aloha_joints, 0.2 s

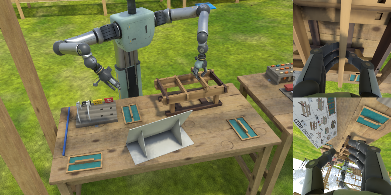R joints 120 94 -107 114 -73 25 -63, 456 -392 382, 29 50 -82, -95 7 -29, 34, tips 0 -27 145, 23 25 146, 0 25 146, -23 25 146. L joints 108 44 -125 102 -65 10 34, 522 273 231, -2 -3 -100, 37 93 -3, 10, tips 0 15 144, 23 -13 146, 0 -13 146, -23 -12 147. Torso joints 828. Base. Camera 1688 -946 1251, -69 43 -59, 56 82 -6
[1.891, 0.775, -2.177, 1.784, -1.137, 0.173, 0.598, 0.08, 0.000, 0.015, 0.144, 0.023, -0.013, 0.146, 0.000, -0.013, 0.146, -0.023, -0.012, 0.147, 2.090, 1.636, -1.863, 1.986, -1.281, 0.434, -1.101, 0.27, 0.000, -0.027, 0.145, 0.023, 0.025, 0.146, 0.000, 0.025, 0.146, -0.023, 0.025, 0.146, 0.828, 0.000, 0.000, 0.000]

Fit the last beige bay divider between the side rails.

[1.886, 0.775, -2.178, 1.776, -1.133, 0.171, 0.593, 0.00, 0.000, -0.012, 0.129, 0.023, 0.002, 0.140, 0.000, 0.001, 0.140, -0.023, 0.004, 0.139, 2.091, 1.637, -1.863, 1.987, -1.281, 0.434, -1.101, 0.27, 0.000, -0.026, 0.145, 0.023, 0.024, 0.146, 0.000, 0.025, 0.146, -0.023, 0.025, 0.146, 0.828, 0.000, 0.000, 0.000]
